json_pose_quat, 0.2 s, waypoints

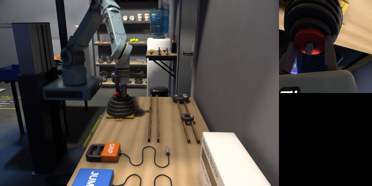R 418 -375 105, 0 0 -100, 55 -83 0, 54. Base. Camera 560 -1329 424, -7 95 -31, 100 7 -1
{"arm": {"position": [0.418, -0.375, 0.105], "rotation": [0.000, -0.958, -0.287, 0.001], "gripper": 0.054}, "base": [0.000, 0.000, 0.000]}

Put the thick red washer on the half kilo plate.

{"arm": {"position": [0.418, -0.376, 0.104], "rotation": [0.000, -0.959, -0.285, 0.001], "gripper": 0.045}}
